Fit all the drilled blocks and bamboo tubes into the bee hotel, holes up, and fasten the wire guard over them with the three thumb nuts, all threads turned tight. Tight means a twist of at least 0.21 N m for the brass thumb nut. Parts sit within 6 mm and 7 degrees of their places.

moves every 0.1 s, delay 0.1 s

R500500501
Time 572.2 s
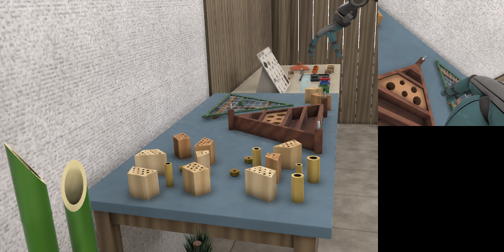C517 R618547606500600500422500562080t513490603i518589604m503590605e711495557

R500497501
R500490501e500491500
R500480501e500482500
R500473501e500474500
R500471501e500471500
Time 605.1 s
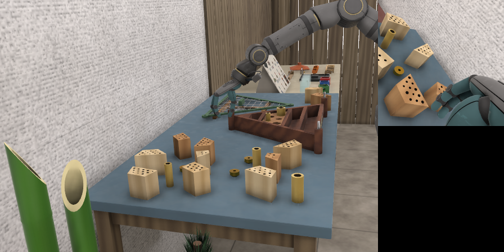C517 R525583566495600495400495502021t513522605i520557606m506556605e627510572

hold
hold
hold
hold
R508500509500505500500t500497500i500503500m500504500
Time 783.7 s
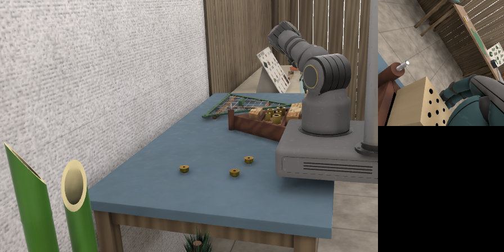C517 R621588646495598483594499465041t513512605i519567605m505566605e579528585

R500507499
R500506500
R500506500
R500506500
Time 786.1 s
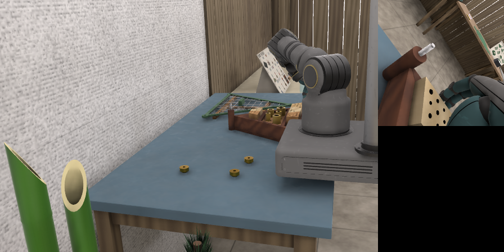C517 R621602646495598483594499465041t512512604i519566605m505566606e579534587

R499500499
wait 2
Rt501512499i500494500m500494499
R500499500t499500500i500499500m500499500
Rt500499500i500501500m500501500
R500497500t500499500i500502500m500502500
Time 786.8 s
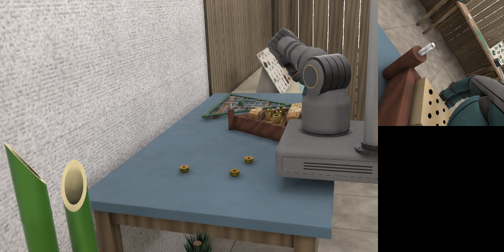C517 R621602646495598483594499465043t512511605i520567606m505567606e579534587

R499489500t500499500i500503500m500503500
R499479499501499500500t500498500i500503500m500503500
R499464498504494499500t500497500
R498452495507488498500
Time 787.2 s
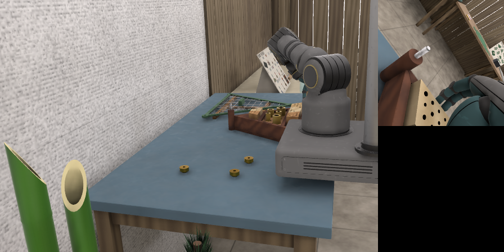C517 R621599646495598483594499465048t512509605i520570606m505570606e578533587

R495451482511481497500
R492459467512478498500t501500500
R491475459511479498500
R491489461509483499500t501501500
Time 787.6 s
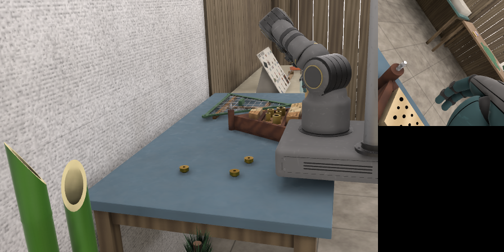C517 R620584641499600494599500483051t512507605i520571605m505571606e570517577

R494498473505489500500
hold
R499500494
hold
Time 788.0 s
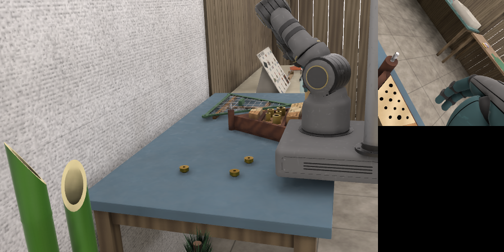C517 R618583633500600500600500495050t513508605i520571605m505571606e565505564

hold
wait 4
R500501500
hold
hold
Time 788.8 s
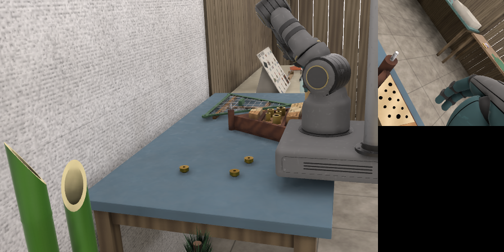C517 R618583633500600500600500496050t513508605i520571605m505571606e566504564

hold
hold
B496500500
B485500500
B469500500
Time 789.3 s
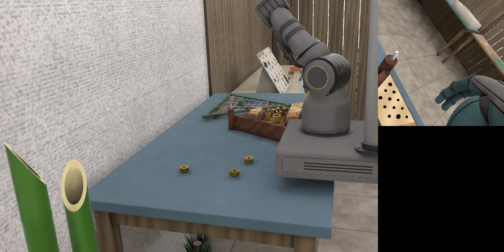C517 R618583632500600500600500496050t513508605i520571605m505571606e566505564

B453500500
B444500500
B441500500
B445500500
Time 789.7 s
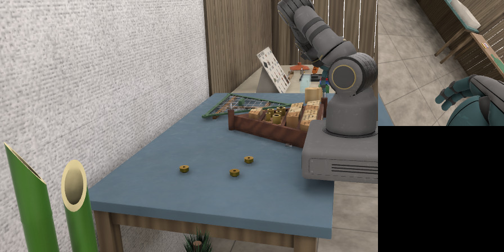C517 R640583625500600500600500495050t513508605i520571605m505571606e587505556

B453500500
B467500500
B484499500
B497496500
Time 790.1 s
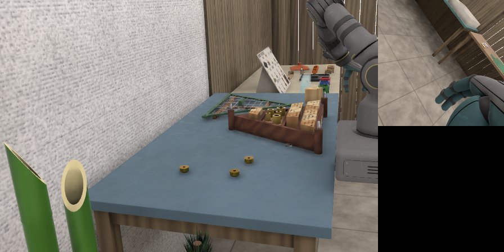C517 R654583620499600500600501495050t513508605i520571605m505571606e600505552

B502490500
B502482500
B501473500
B500465500
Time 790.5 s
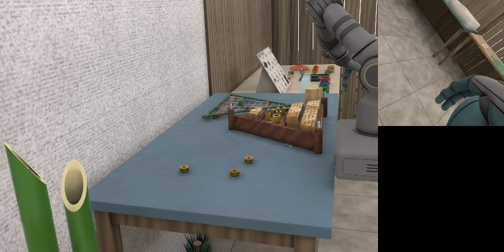C517 R654583624500600500600500496050t513508605i520571605m505571606e601505555

B500458499
B501452499
B502445499
B502439500
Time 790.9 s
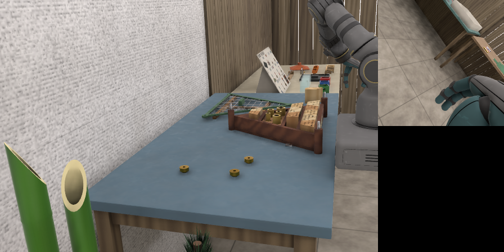C517 R660583641500600500600500495050t513508605i520571605m505571606e607505570

B501434500
B501431500
B501428499
B502425499
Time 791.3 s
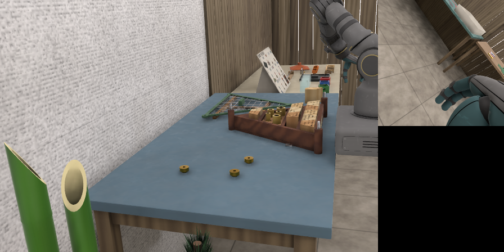C517 R669583667500600500600500495050t513508605i520571605m505571606e615505595

B502424499
B502423499
B501424499
B501425500
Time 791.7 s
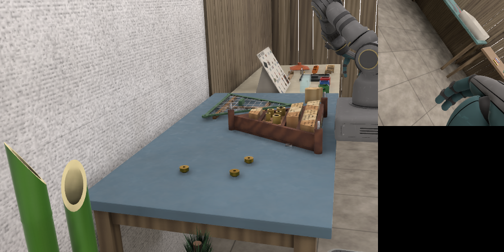C517 R679583696500600500600500495050t513508605i520571605m505571606e625505624

B502428500
B502431499
B501436499
B501440500
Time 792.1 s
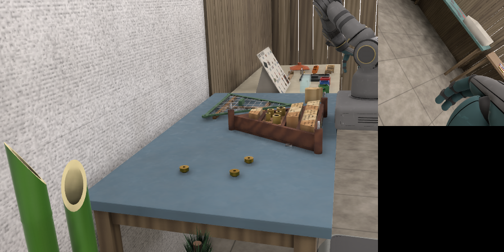C517 R690583727500600500600500495050t513508605i520571605m505571606e637505658

B501446500
B501452499
B501459499
B501466500
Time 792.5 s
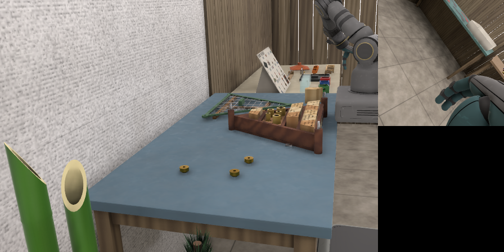C517 R696583744500600500600500495050t513508605i520571605m505571606e642505673

B501474500
B500483500
B500491500
hold
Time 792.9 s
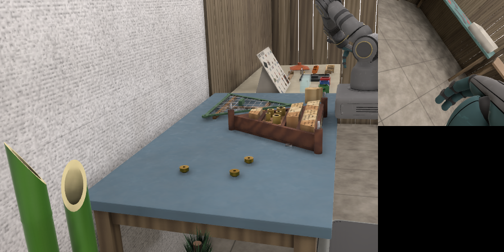C517 R699583753500600500600500495050t513508605i520571605m505571606e646505684

hold
hold
hold
R499500500500499500500
R496500500500492500500
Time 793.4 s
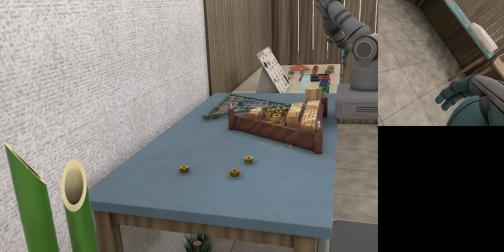C517 R699583753500600500600500495050t513508605i520571605m505571606e646505685

R492500500500482500500t500497500i500503500m500503500
R486501501500467500500
R481502501500455500500
R477502500500446500500t500499500
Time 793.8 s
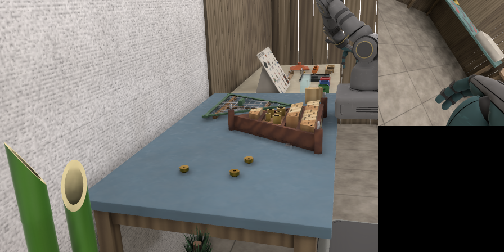C517 R698583753500600500600500509054t513506605i520573606m505573606e646502682

R474503499500441500500
R473503499500439500500
R473504498500440500500
R477502498501447500500
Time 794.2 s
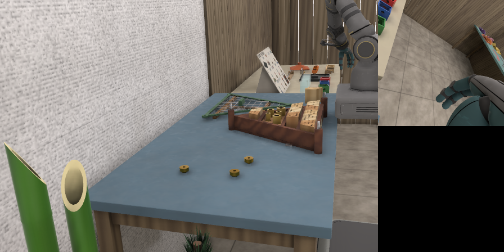C517 R691584753500600499577501563056t512505605i520573605m505574606e653493673

R481501498501456500500
R484499498501464500500
R486499498500468500500
R487499498500471500500
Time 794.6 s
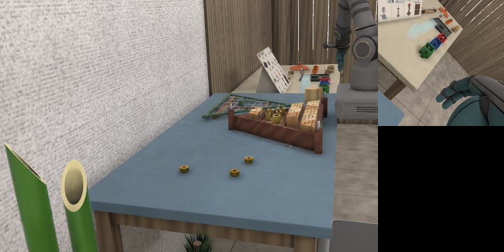C517 R684586752500600499532501595056t512505605i520573605m505574606e669488668

R488499498500472500500
R488499498501474500500e535499496
R488500498501474500500e533501497
R487500498500472501500e533503499
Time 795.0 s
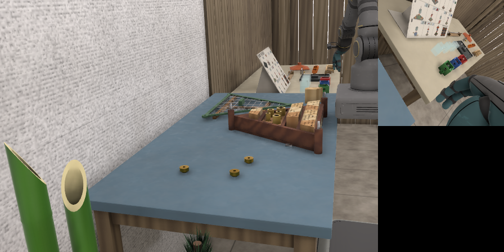C517 R681586752501600499507501600056t512505605i520573605m505574606e677487667

R483502496500463501500e540507500
R479501494500453501500e547511502
R475500492501445501500
R474499490501441501500
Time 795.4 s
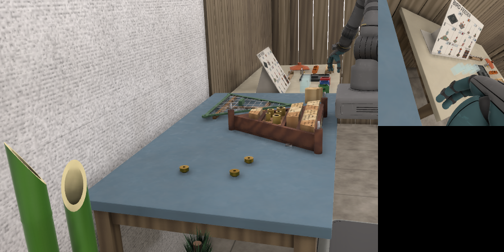C517 R676587750501600498472502596056t512505605i520573605m505574606e688488667

R473500488501439501500
R473502485501438501500
R473503483500437501500
R473504482500438500500
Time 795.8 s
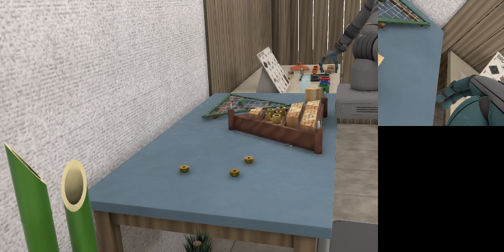C517 R668587747500600500421501561056t512505605i520573605m505574606e701494670

R472505480500438500500
R472506479500438500500
R472506478500438500500
R473507477499439500500
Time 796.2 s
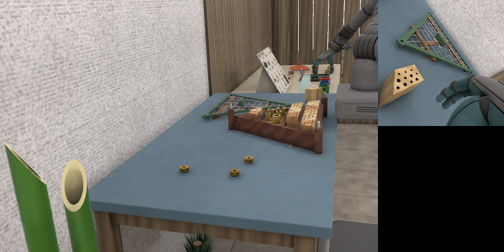C517 R659588740500600501400500491056t512505605i520573605m505574606e705503682

R472508476499439500500
R473509476499439500500
R473510476500439500500
R475513477500443499500
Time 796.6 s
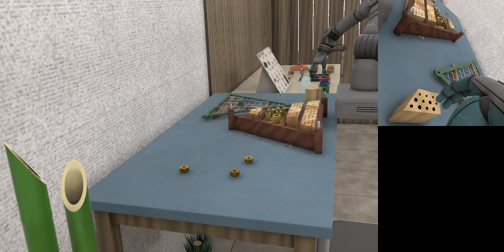C517 R651590734500600500421500439056t512505605i520573605m505574606e702509690

R478518480500456499500
R483522485500472499500
R489519491
R494512495500495500500
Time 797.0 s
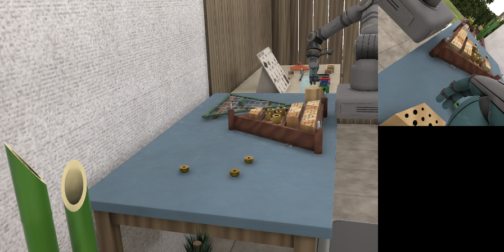C517 R644595727500600500462500407056t512505605i520573605m505574606e694514698

hold
hold
hold
hold
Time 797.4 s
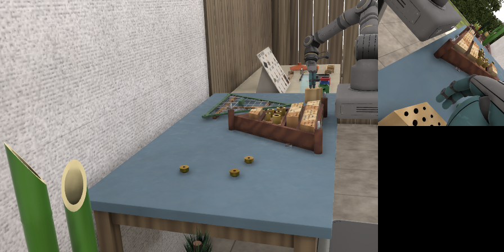C517 R643598726500600500466500406056t512505605i520573605m505574606e693515699

R499505500
R499511500
R498517499
R499518499e502511506
R499514499
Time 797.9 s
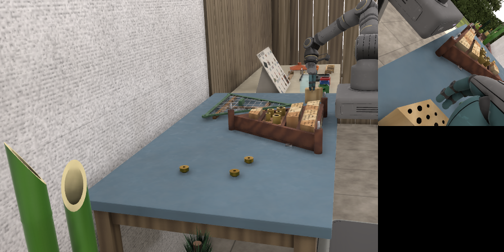C517 R643602726500600500466500406056t512505605i520573605m505574606e693516700

hold
hold
hold
hold
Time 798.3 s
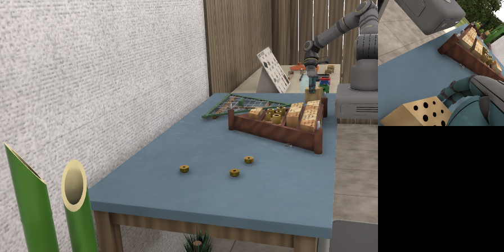C517 R643604726500600500466500406056t512505605i520573605m505574606e694519701

Rt500503500i500498500m500497500
Rt500505500i500496500m500495500
Ri500496500
Rt500504500i500496500m500495500
Rt500504500i500495500m500494500
Rt500504500
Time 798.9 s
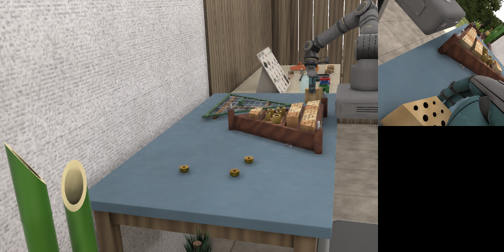C517 R643604726500600500466500406046t513510605i520569605m505568606e694519701

Rt500504500i500495500m500494500
Rt500499500i500495500m500500499
Ri500495500
Rt500508499i500497499m500495498
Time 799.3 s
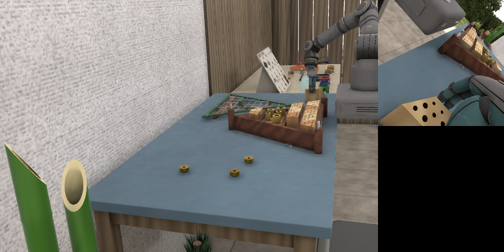C517 R643604726500600500466500406040t513511605i520565606m505564606e694519701

Rt501518497i500495499m500491498
Rt502525495i499492498m500488497
R499498500i499491498
R498488499i499489498m500488497
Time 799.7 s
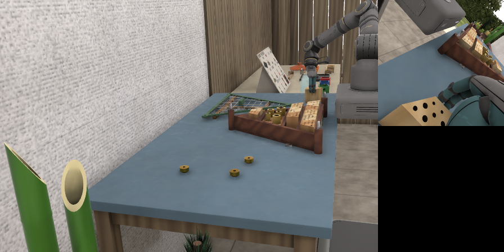C517 R643604726500600500466500406038t513513604i520564605m505563605e694519701

R495476496500501500500
R482464485500504500500
R467458472500507500500
R452460459500512500500
